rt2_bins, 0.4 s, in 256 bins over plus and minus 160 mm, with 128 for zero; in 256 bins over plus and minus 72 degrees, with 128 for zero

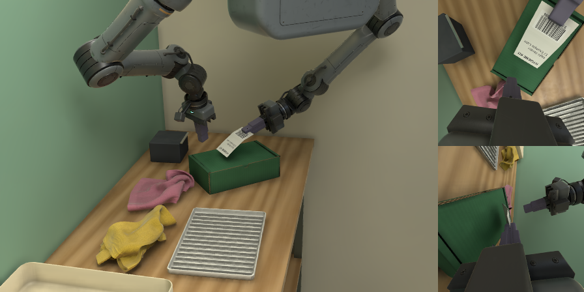R 372 -68 150, 2 94 -34, 0 34 94, 0. L 382 83 159, 19 -20 -96, -94 -33 -12, 0. Base. Camera -1026 727 778, 83 -41 -39, -46 -89 -3

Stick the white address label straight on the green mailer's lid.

0 126 124 111 128 128 128 254 126 104 116 128 128 128 255 128 128 128
